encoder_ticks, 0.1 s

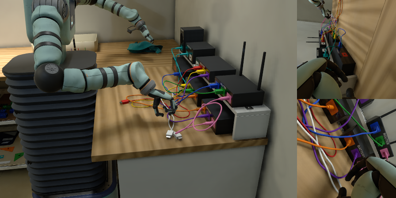R joints 3 59 -16 111 32 -69 59, 438 -434 33, 8 -30 -95, 99 -8 11, 8, tips 14 25 91, 15 54 92, 5 37 63. L joints 39 84 -55 100 131 -27 -97, 509 346 118, 61 6 -79, -9 100 0, 8, tips 14 -25 90, 15 -54 92, 6 -37 62. Torso joints 265. Base. Camera 258 -1318 531, 12 90 -43, 99 -14 -2
2077,2719,1864,3312,2416,1259,2722,8,14,25,91,15,54,92,5,37,63,2495,3006,1420,3187,3537,1742,949,8,14,-25,90,15,-54,92,6,-37,62,265,0,0,2048

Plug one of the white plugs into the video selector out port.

2068,2725,1874,3308,2418,1254,2738,14,14,19,91,14,59,92,5,36,62,2495,3006,1420,3187,3537,1742,949,7,14,-25,90,15,-54,92,6,-37,62,266,0,0,2048
